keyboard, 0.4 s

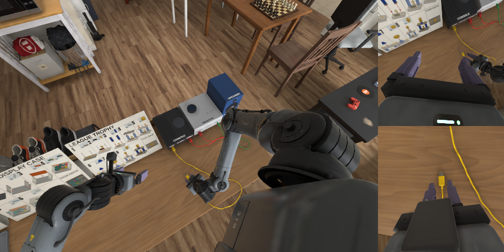R 6 935 115, -34 87 36, 72 0 69, 31. L -230 643 106, 11 90 41, 99 -7 -12, 94. Base. Camera 980, 0 90 44, 100 0 0

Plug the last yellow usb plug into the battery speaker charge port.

R> a8 f24 w8 e5
